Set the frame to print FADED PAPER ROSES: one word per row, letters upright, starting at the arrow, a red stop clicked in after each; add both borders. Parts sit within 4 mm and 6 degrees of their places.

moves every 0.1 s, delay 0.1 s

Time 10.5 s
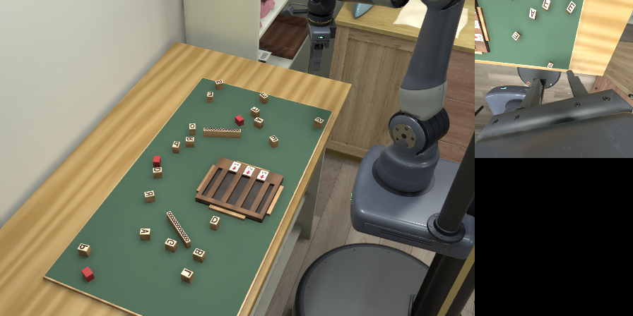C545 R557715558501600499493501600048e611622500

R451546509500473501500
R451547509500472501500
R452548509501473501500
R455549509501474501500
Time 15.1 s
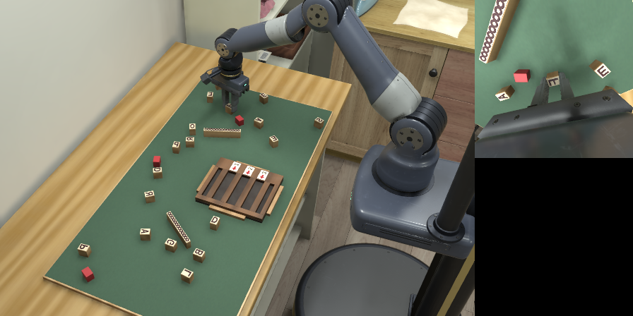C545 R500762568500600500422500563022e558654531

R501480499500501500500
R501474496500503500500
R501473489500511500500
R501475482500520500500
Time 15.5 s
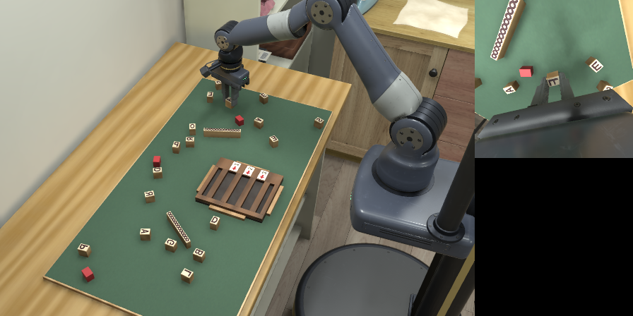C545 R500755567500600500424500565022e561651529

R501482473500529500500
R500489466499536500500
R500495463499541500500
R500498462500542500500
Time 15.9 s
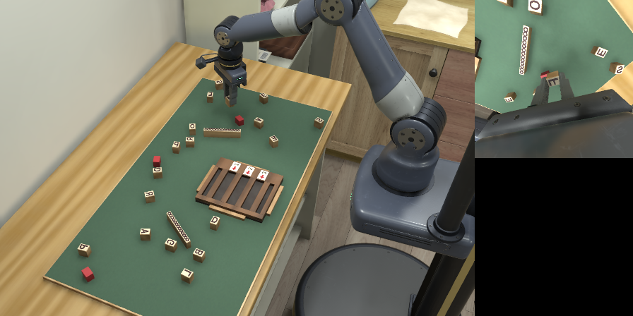C545 R500747556500600500456500590022e564644522

R500499461500543500500
R501499461499543500500
R501500462499543500500
R500499462500543500500
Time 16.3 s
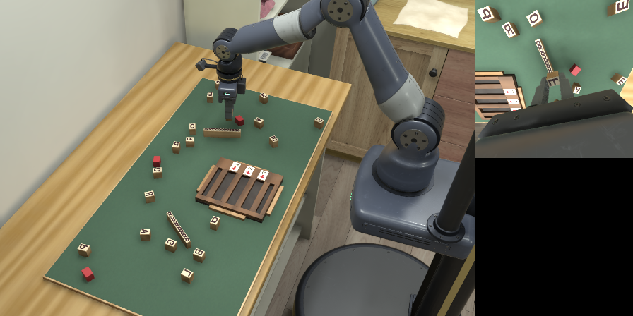C545 R500746539500600500519500598022e565640514

R500499462500543501500
R500499461500544501500
R501500462499543500500
R501499462499543500500
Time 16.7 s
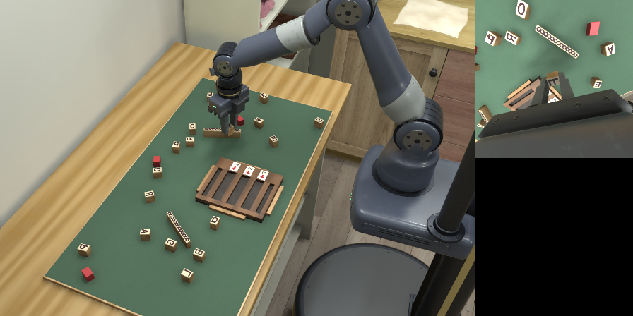C545 R500746522500600500575500567022e567638506

R500499461500544500500
R500500462500543500500
R501501464499540501500
R501503467499538501500
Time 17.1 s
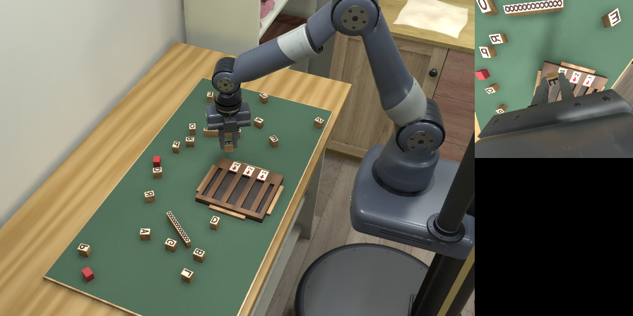C545 R500746506501600500600499509022e567637498

R500505475500530500500
R500507483500520500500
R501508491500510500500
R501509497499504500500
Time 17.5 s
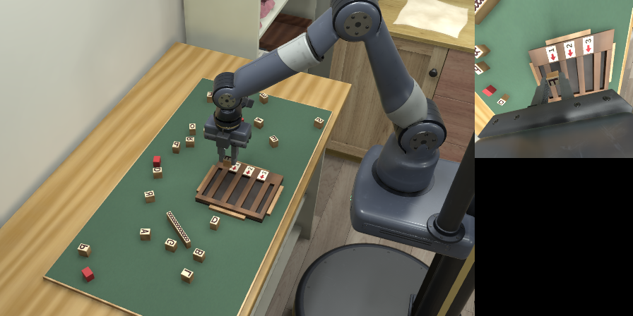C545 R500749494500600500593500464022e566637494

R501507501
R501504501
hold
hold
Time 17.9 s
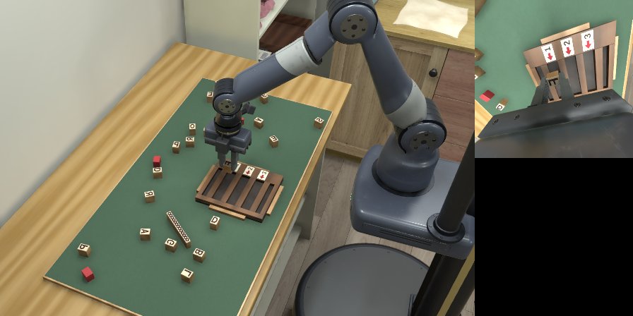C545 R500752493500600499592499461022e564638493

hold
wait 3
R503503503
R504507505
R505509506
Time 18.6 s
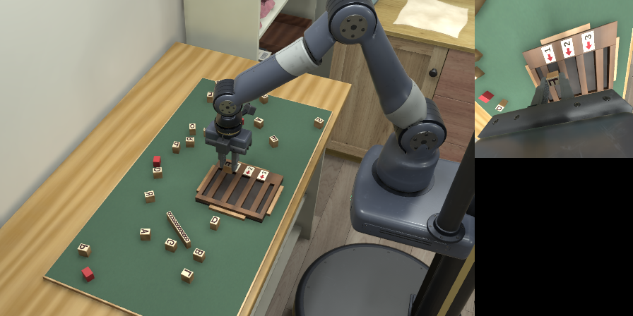C545 R501753494500600499592499461022e564638494

R505508506501499500500
R503506504
R502504502
R501504501
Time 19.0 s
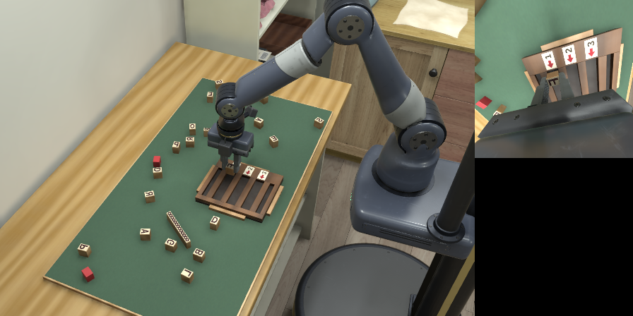C545 R502757496500600500593500462022e563639494

R501506501
R501508501
R501508501
R502505501
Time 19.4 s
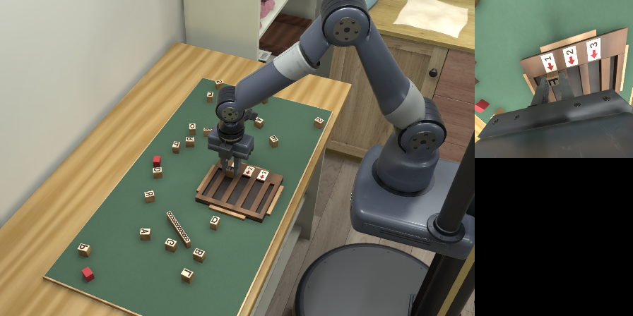C545 R502760496500600500593500462022e561640494

hold
hold
R501501501500500500510
R501501501500500500507
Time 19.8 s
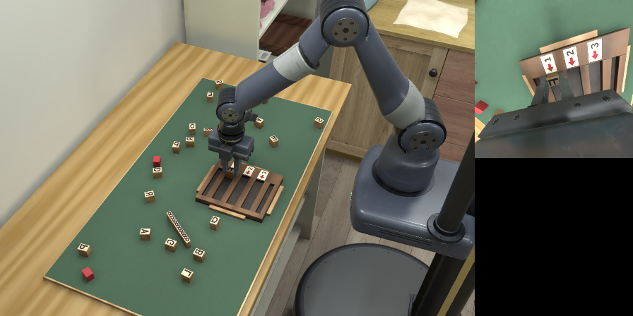C545 R502760496500600500593500462022e561641495

hold
hold
R501495500
R501489500
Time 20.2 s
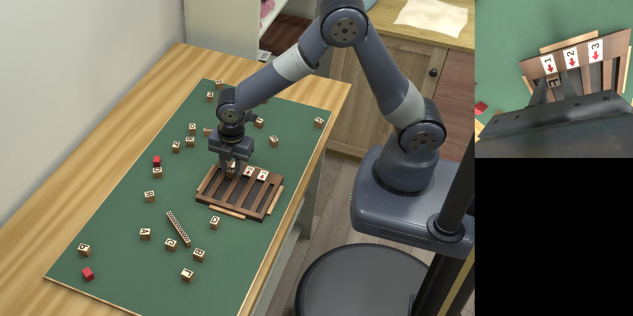C545 R502761496500600500593500462029e561641495

R501483500
R501480501
R501481501
R501486501
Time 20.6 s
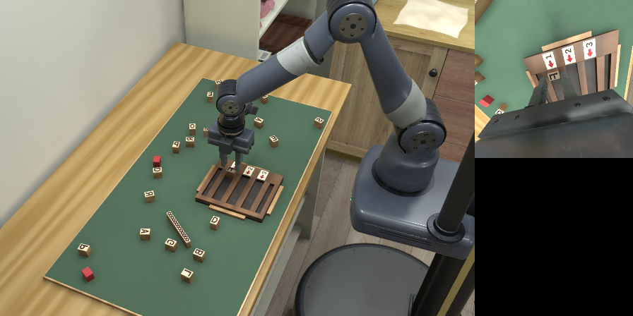C545 R502753496500600500593500462029e564638494

R501491500
R501497500
hold
hold
hold
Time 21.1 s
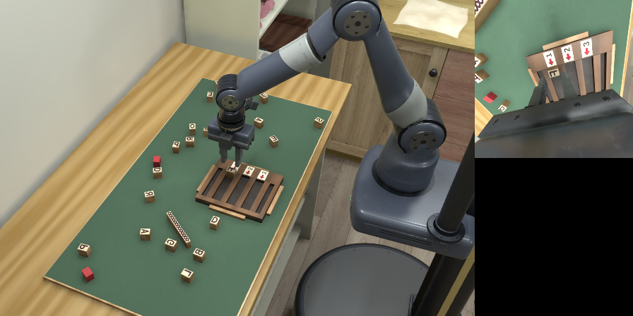C545 R502751496500600500593500462029e566637494

B500502500
B501509500
B501520500
B502531501
B503540501
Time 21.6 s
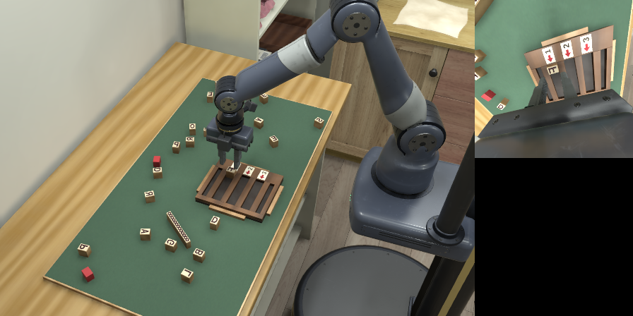C545 R501751493500600500593500462029e565637491

B504547501
B504554500
B504560501
B504564501
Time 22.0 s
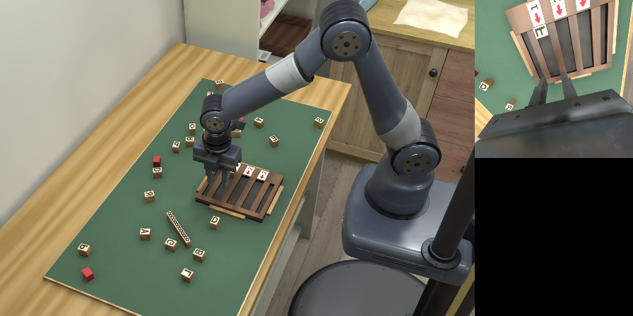C545 R493751474500600500593500462029e557637472

B505567501
B505567501
B505567501
B504564501
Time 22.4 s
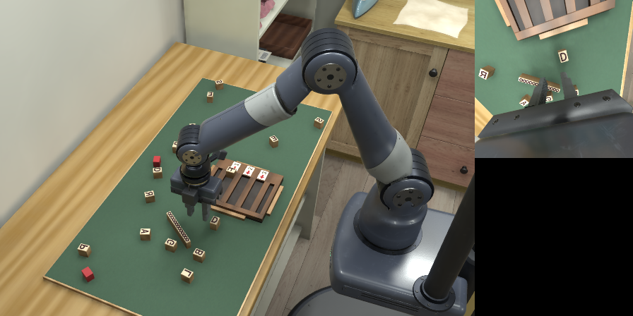C545 R481751447500600500593500463029e545637445

B504559501
B504554501
B503548501
B502539501
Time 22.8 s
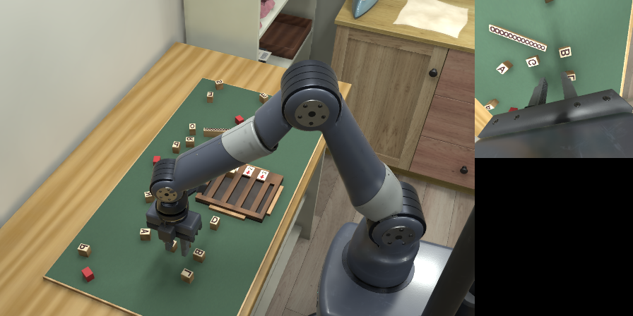C545 R471751422500600500593500463029e535637421

B502529501
B502519500
B501510500
hold
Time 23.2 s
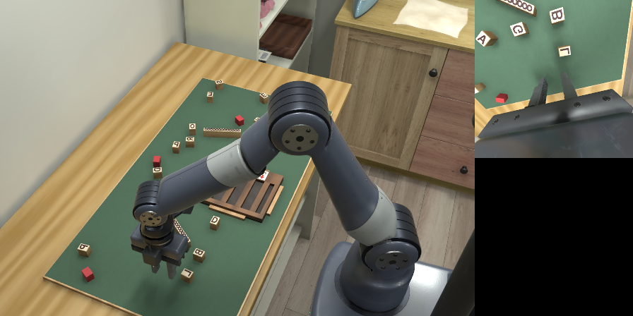C545 R466751409500600500593500463029e530637408

hold
hold
hold
hold
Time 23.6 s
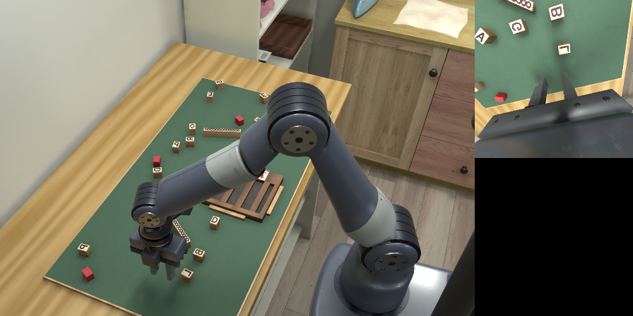C545 R465751409500600500593500463029e530637407

hold
R499499506500499500505
R496499513500497500500
R491500525500493500500
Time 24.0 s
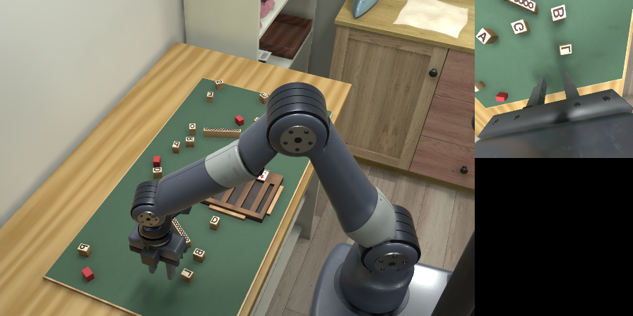C545 R465751410500600500593500464034e529637408

R486500536500490500500
R483500544500489500500
R482501549500488500500
R482503548500488500500
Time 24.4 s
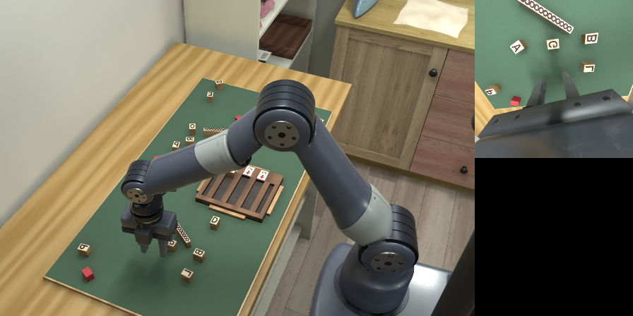C545 R458751426501600500598499479034e525641414

R483506545500488500500
R487508534501491501500
R492508523501494501500
R496506512
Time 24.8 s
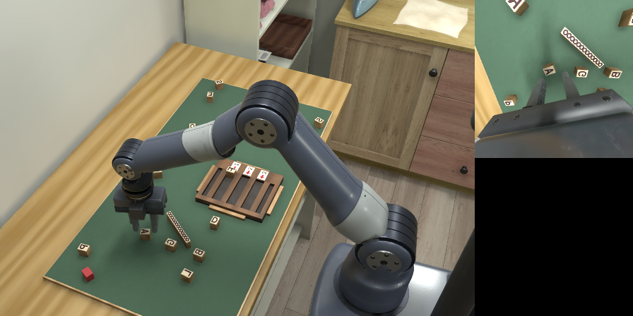C545 R451754443500600500600500494034e519648424

R499505504500499500500
hold
hold
hold
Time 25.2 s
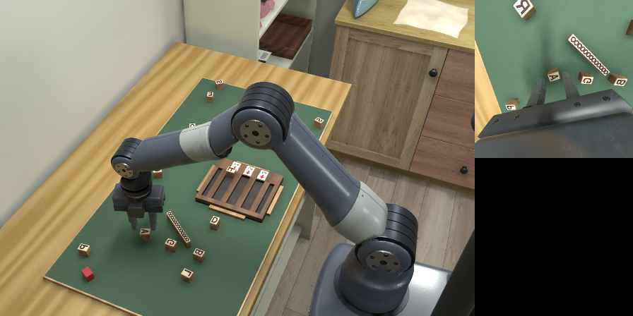C545 R450756445500600500600500496034e517650425

R501505500500499500500
R501511501500497500500
R501514501
R501513501
R501508500
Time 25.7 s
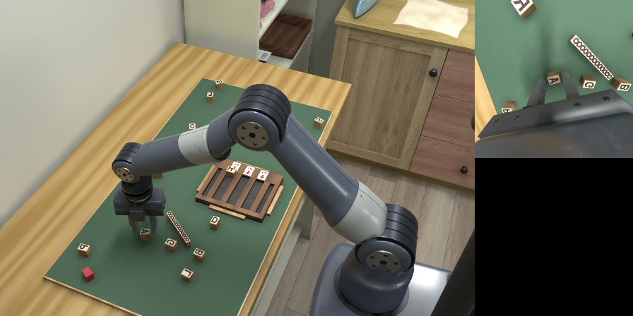C545 R450760445501600500600499498034e515652426

hold
hold
R501499500500500500475
hold
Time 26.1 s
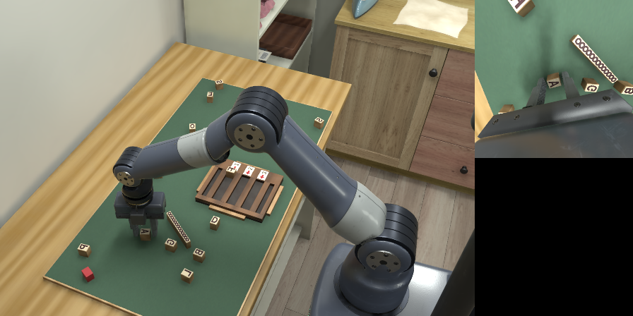C545 R450762445500600500600500498034e515653426

hold
hold
hold
hold
R501494500
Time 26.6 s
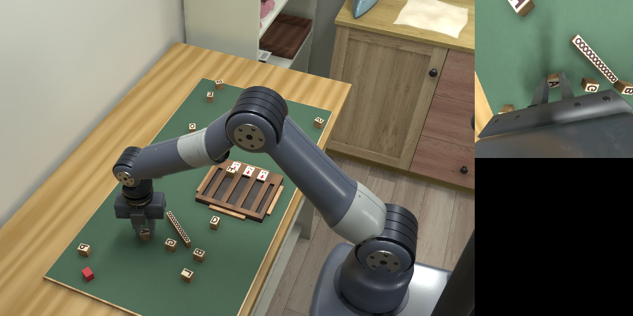C545 R450762445501600500600499498022e515653426

R501488500
R502482501500499501500
R503478502500496500500
R508476506500489500500
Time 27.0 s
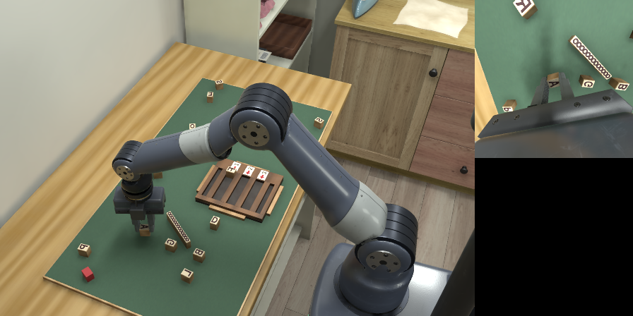C545 R450757446500600500600500500022e516651426

R514478511500481500500
R520483516500472500500
R524490519500465499500
R527495522500461499500
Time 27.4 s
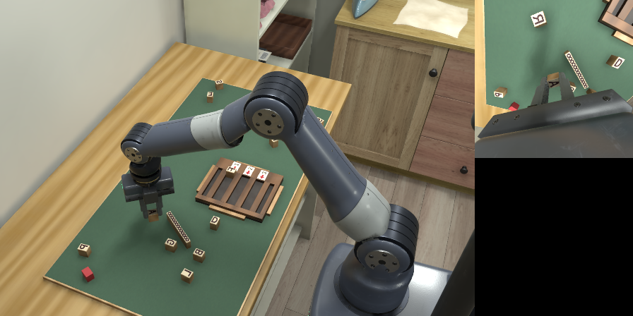C545 R456749451500600500594500533022e523645427

R528498522500459500500
R528499522500459500500
R528500522500459499500
R527500522500459499500
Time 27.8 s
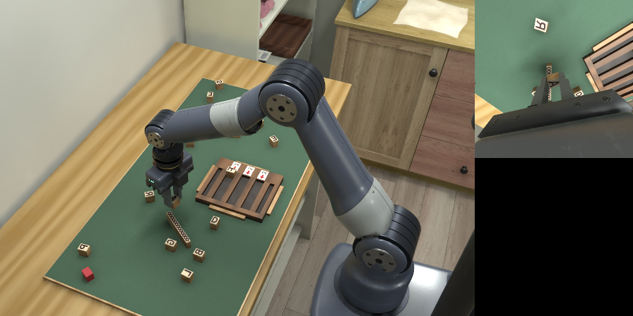C545 R468748461500600500558500581022e529641430

R527499522500459500500
R528499523500459500500
R528499522501459500500
R527500522501458500500
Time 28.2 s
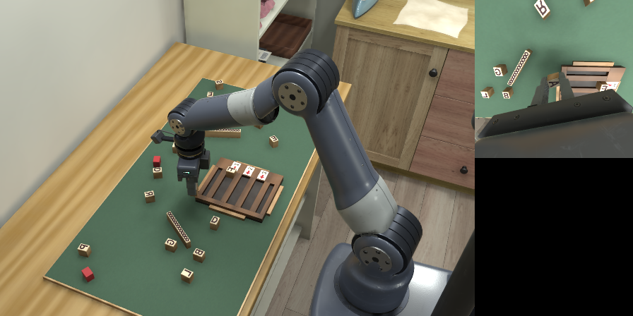C545 R479748471500600500501500600022e535638434

R527499522500458499500
R527499522500459499500
R527500521500460500500
R526502520500461500500
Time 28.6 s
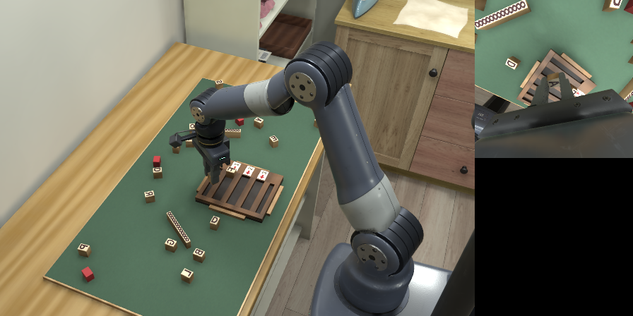C545 R491748481500600500442500581022e541637438

R524503519501464500500
R518506515501472500500
R513509510500480499500
R507510505500490499500
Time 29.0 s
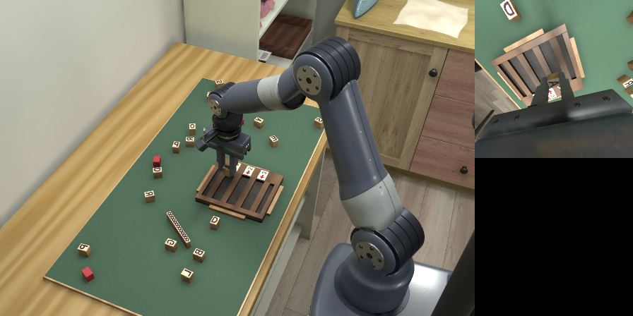C545 R500750488500600500411500546022e545637442

R502510501500497500500
R501508500
R501505500
hold
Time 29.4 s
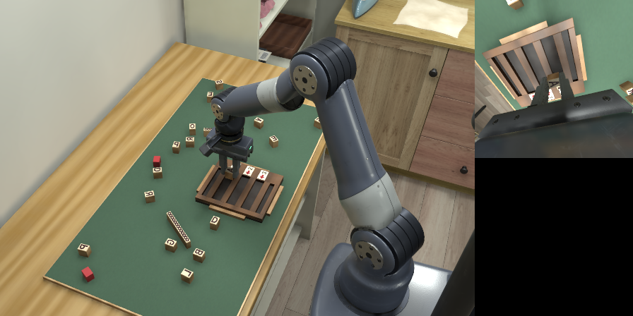C545 R501754489500600500409500541022e544638444

hold
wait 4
R498503504500498500500
R495506507500497500500
R496506506
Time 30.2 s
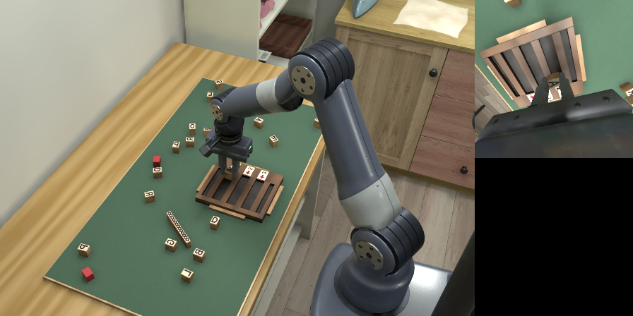C545 R500756490500600500408501539022e543639445

R499504502
R501505500
R501506500
R501508501
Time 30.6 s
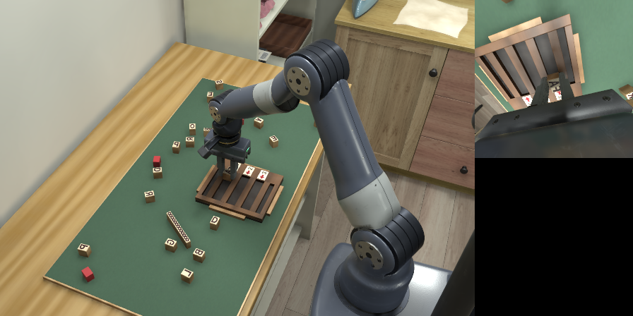C545 R499758491500600500408500538022e542641447

R501508501
R501505500
hold
hold
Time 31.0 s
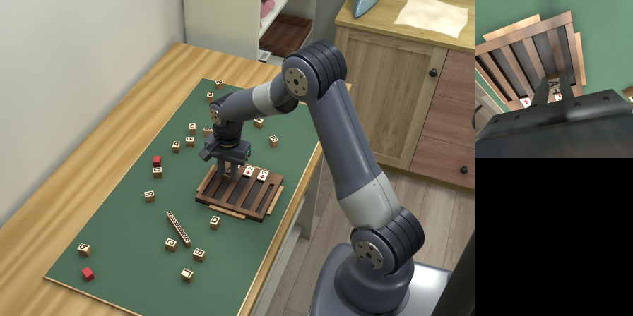C545 R499760492500600500408500538022e541642448

R501502499500499500510
R501502499500499500507
R501502500500500500500
hold
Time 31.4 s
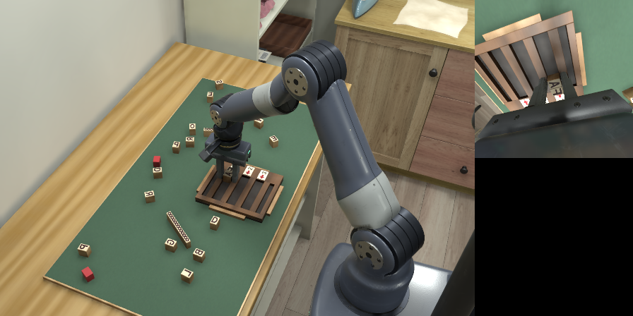C545 R499761491500600500407500538029e541642448

R500495500
R500488499
R500482497500502500500
R500477494500506500500
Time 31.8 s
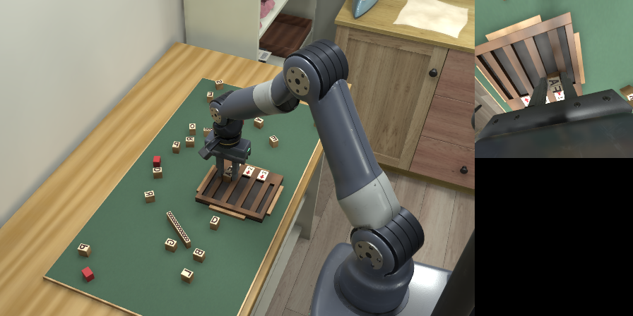C545 R499758491500600500408500538029e542641448

R499479488500514500505
R497487481500522500500
R495494474500529500500
R494498469500534500500
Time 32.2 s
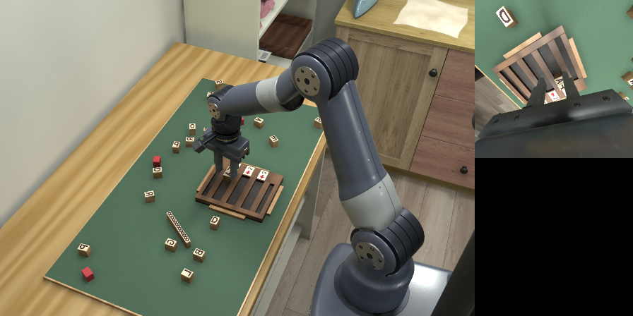C545 R498751485500600500420500560034e544637442

R494499467500537500500
R494500467500538500500
R494500467500538501500
R494501467499538501500
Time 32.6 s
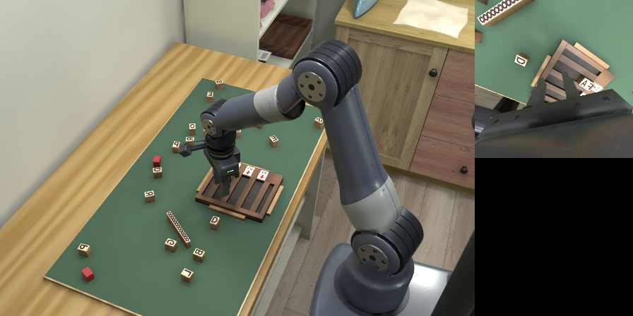C545 R495751471500600501464500593034e544634435

R494502468499537501500
R495505470500535500500
R496508475500530500500
R497509482499522500500
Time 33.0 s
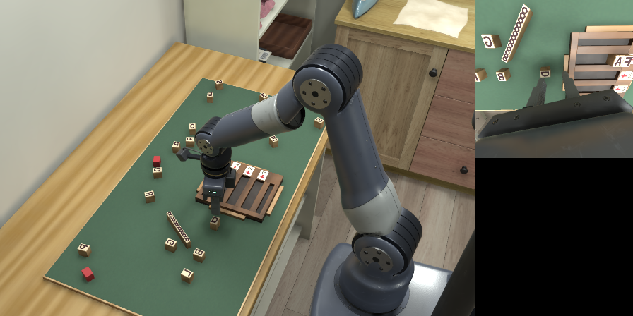C545 R493752457500600501517499599034e544632428

R498508489499513500500
R500506495500506500500
R501504499
hold
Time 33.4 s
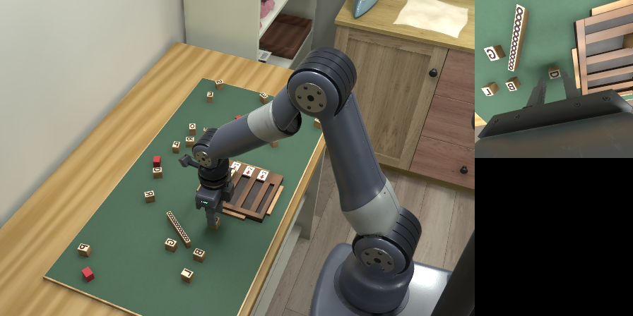C545 R492756453501600500534499594034e541633427

hold
hold
R501505501
R502510502500501501500
R501513502
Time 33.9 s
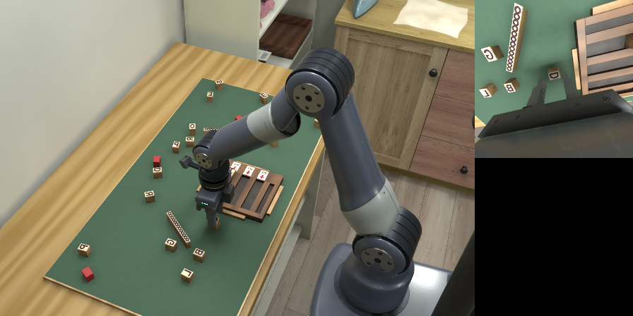C545 R492758454500600500534500594034e540634428

R501513501
R501509500
hold
hold
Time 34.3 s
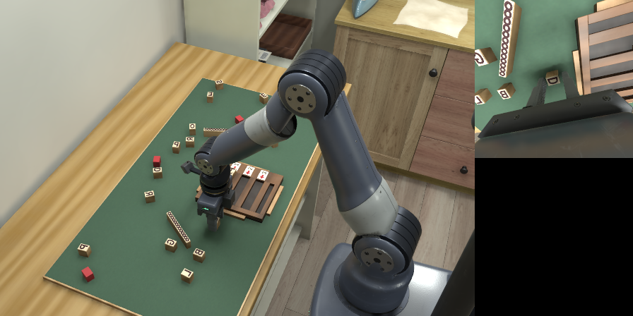C545 R493762454500600500534500594034e538636430

R500499500500500500475
hold
hold
hold
